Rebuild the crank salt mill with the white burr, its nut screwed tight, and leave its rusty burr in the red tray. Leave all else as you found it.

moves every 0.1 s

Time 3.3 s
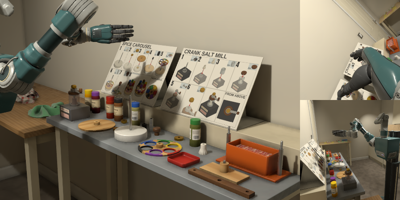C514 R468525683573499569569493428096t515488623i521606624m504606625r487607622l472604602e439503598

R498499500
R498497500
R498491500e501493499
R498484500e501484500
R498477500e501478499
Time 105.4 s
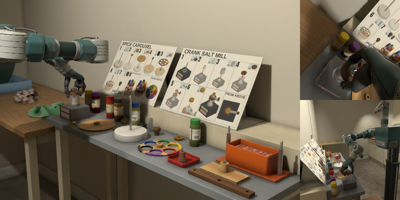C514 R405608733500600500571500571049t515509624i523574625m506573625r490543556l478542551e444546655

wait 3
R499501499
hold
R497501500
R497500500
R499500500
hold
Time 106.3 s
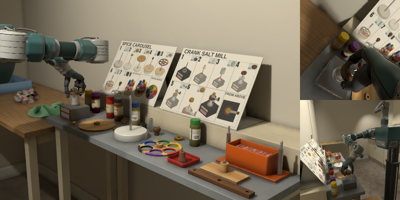C514 R405607733500600500571500571049t515509624i523574625m506574625r490543556l478542551e444546655

hold
R499501500
R499502500
hold
R499500500
R500500501
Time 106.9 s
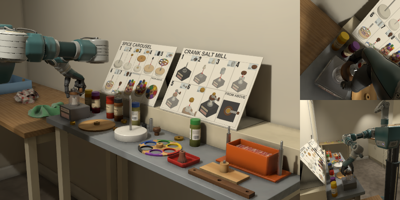C514 R405608733500600500571500571049t515509624i523574625m506574625r490543556l478542551e445547655

hold
R500498499
hold
R499498499500500500500
R498498499
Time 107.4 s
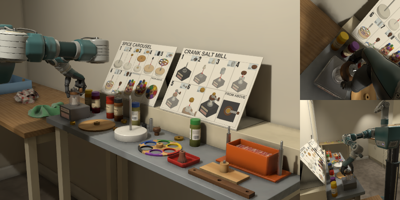C514 R406607732500600500571500571050t515509624i523574625m506574625r490543556l478542551e445546655

hold
R498499499
R498501500
R498502500
R498502500
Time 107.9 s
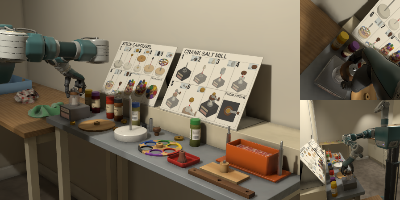C514 R405607732500600500571500571050t515509624i523574625m506574625r490543556l478542551e445547655

hold
R499502499
hold
R497500499
hold
R497500499
R496499499
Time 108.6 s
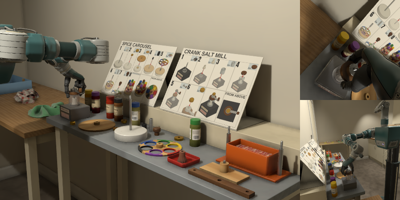C514 R405607732500600500571500571049t515509624i523574625m506574625r490543556l478542551e445547655

R498498500
R498499500
R499500500
R499501500
R499502500
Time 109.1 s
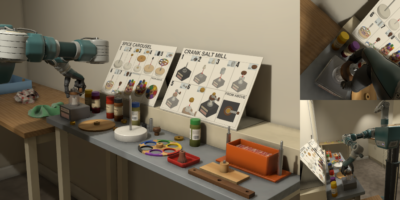C514 R405607732500600500571500571049t515509624i523574625m506574625r490543556l478542551e445547655

R498502500
hold
R497501500
R496499501
hold
R497499502
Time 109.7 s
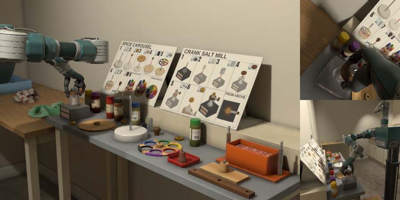C514 R405607733500600500571500571049t514509624i523574625m506574625r490543556l478542551e444547655

R497498501
R498499500
R498500500
R498501500t503525497
R498501500
R498502500
R498502501
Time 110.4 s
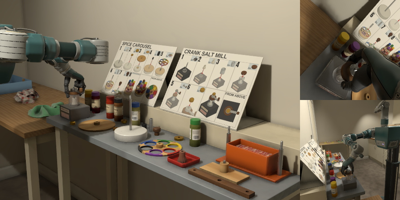C514 R405607733500600500571500571050t514509624i523574625m506574625r490543556l478542551e444547655

R499500502
R498499500
R498500499
hold
R498501499t504525497
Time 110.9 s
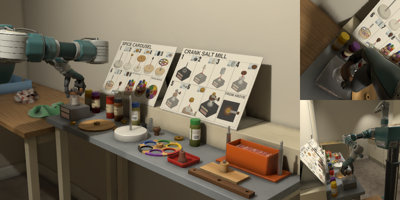C514 R405607733500600500571500571050t514509624i523574625m506574625r490543556l478542551e444547655

hold
R499502500
R500500501
R499500499
R498500499
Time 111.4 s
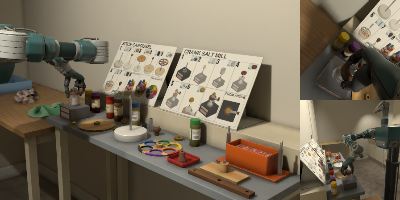C514 R405607733500600500571500571050t515509625i523574625m506574625r490543556l478542551e444547655

R498501499
hold
R498502500
R499501500
R500500500
hold
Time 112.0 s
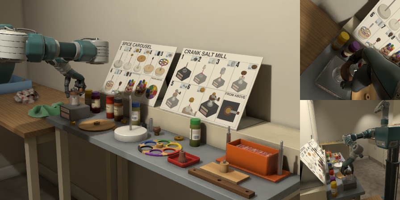C514 R405608733500600500571500571050t516509625i523574625m506573625r490543556l478542551e445547655

R499500500
hold
R499501500
hold
Rt501526496
R501500499
R501499499
R500498499
R499498498
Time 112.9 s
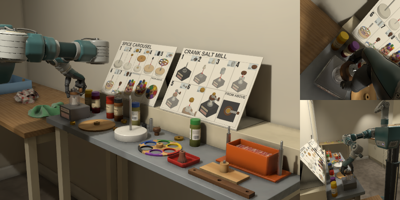C514 R406607732500600500571500571049t516509624i523574625m506573625r490543556l478542551e445547654

R498499499
R498500499
R498501500
R499502500
hold
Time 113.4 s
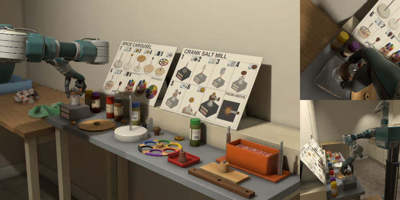C514 R406608732500600500571500571049t516509624i523574625m506574625r490543556l478542551e445547654

R499502499t500525497
R498501499
R498500498
R497500498
R497499498
R497498498
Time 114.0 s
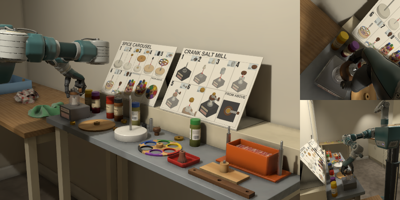C514 R405607732500600500571500571049t516509624i523574625m506574625r490543556l478542551e445547654

R497499499
R498500500
R498501500t499525497
R498502499
hold
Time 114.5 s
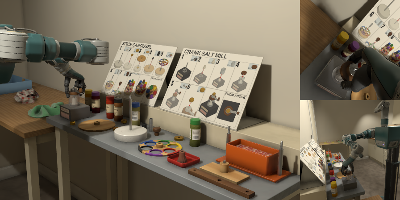C514 R405607732500600500571500571049t515509625i523574625m506574625r490543556l478542551e445548654

R498502500
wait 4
R499501500
hold
hold
R498500499
R497499498
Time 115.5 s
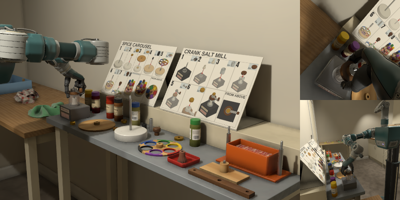C514 R405608732500600500571500571049t514509624i523574625m506574625r490543556l478542551e445548655

hold
R496498499
R497498499
R498499500
R498500500
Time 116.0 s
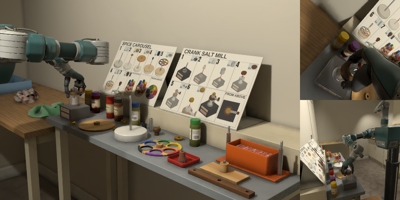C514 R405607732500600500571500571049t514510625i523574625m506574625r490543556l478542551e445548655

R498501500
R498502500t502525497
R498503500
R497502499
R496501500
R497500500
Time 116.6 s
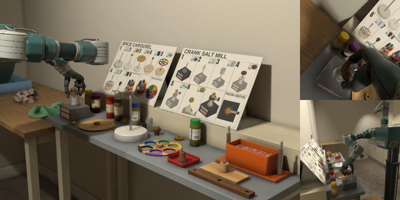C514 R405607732500600500571500571049t514510625i523574625m506574625r490543556l478542551e444548655

R498500500
hold
R498501500
R499501500t503525497
hold
R497500501
R498500501
hold
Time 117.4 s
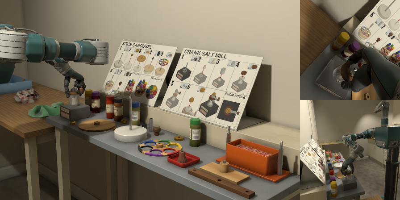C514 R405607733500600500571500571050t514509625i523574625m506574625r490543556l478542551e444548655

R499501500
hold
hold
hold
R498500502t504525496m500488497
hold
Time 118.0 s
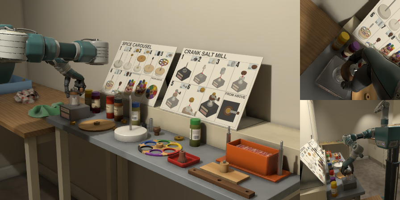C514 R405607733500600500571500571050t514509624i523574625m506574625r490543556l478542551e444548655

R499500501
hold
R499501500
hold
R498501500
R498499501
R499500501
